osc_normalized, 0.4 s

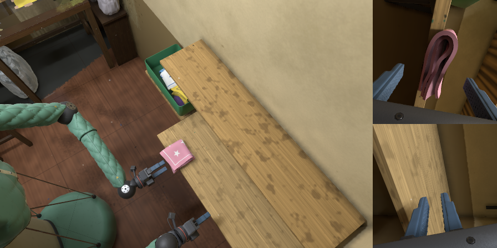R 728 -470 865, 95 4 -31, 31 1 95, 20. L 696 -151 780, 100 1 0, 0 0 100, 95. Base. Camera 595 -554 2079, 23 37 -90, 84 -55 -2

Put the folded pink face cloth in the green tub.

[0.000, 0.000, 0.000, 0.000, 0.000, 0.000, 0.63, 0.222, -0.001, 0.000, 0.000, 0.000, 0.000, -0.73, 0.000, 0.000, 0.000]
